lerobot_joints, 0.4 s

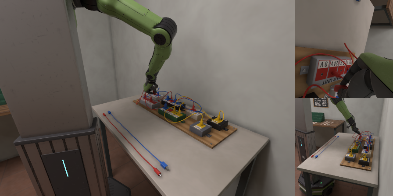R joints -44 54 95 -11 -28, 287 -495 934, 45 -66 -61, 52 74 -42, 0, tips 15 40 123, 16 63 127, 7 44 64, -10 38 59. Torso joints 926. Base. Camera -649 -234 1258, 91 -20 -36, -23 -97 -2
{"j1.pos": -44.3, "j2.pos": 54.2, "j3.pos": 95.5, "j4.pos": -10.9, "j5.pos": -28.4, "grip.pos": 0, "thumb_x.pos": 15.3, "thumb_y.pos": 40.2, "thumb_z.pos": 123.4, "index_x.pos": 15.8, "index_y.pos": 63.2, "index_z.pos": 127.3, "middle_x.pos": 6.5, "middle_y.pos": 44.2, "middle_z.pos": 64.3, "ring_x.pos": -9.8, "ring_y.pos": 37.8, "ring_z.pos": 59.1, "t1.pos": 925.9, "forward.pos": 0.0, "left.pos": 0.0, "turn_left.pos": 0.0}

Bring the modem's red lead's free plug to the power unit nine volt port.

{"j1.pos": -35.6, "j2.pos": 44.4, "j3.pos": 71.1, "j4.pos": 25.4, "j5.pos": -19.1, "grip.pos": 0, "thumb_x.pos": 16.7, "thumb_y.pos": 51.3, "thumb_z.pos": 119.5, "index_x.pos": 17.1, "index_y.pos": 51.9, "index_z.pos": 124.3, "middle_x.pos": 6.4, "middle_y.pos": 44.2, "middle_z.pos": 64.2, "ring_x.pos": -9.8, "ring_y.pos": 37.7, "ring_z.pos": 59.1, "t1.pos": 925.9, "forward.pos": 0.0, "left.pos": 0.0, "turn_left.pos": 0.0}
